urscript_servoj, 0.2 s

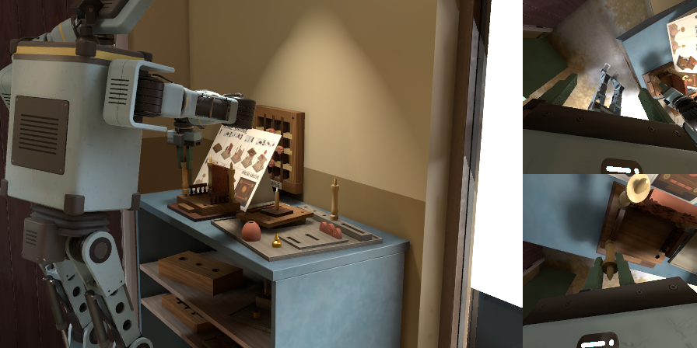R joints 87 16 -88 98 78 -90 72, 404 -12 152, 1 0 -100, 17 -99 0, 23. L joints 126 62 -85 118 116 -108 88, 333 294 421, 0 0 -100, 46 -89 0, 110. Torso joints 511. Base. Camera -1262 -1600 610, 78 59 -21, 60 -80 0
servoj([1.5149, 0.2738, -1.5325, 1.7060, 1.3591, -1.5742, 1.2613]) # right
rq_move(201) # right
servoj([2.2062, 1.0830, -1.4903, 2.0619, 2.0241, -1.8909, 1.5432]) # left
rq_move(0) # left
set_torso([0.511])
set_base([0.000, 0.000, 0.0000])

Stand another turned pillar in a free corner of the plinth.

servoj([1.4936, 0.2742, -1.5520, 1.6956, 1.3362, -1.5550, 1.2529]) # right
rq_move(254) # right
servoj([2.2127, 1.0811, -1.4861, 2.0579, 2.0258, -1.8951, 1.5428]) # left
set_torso([0.510])
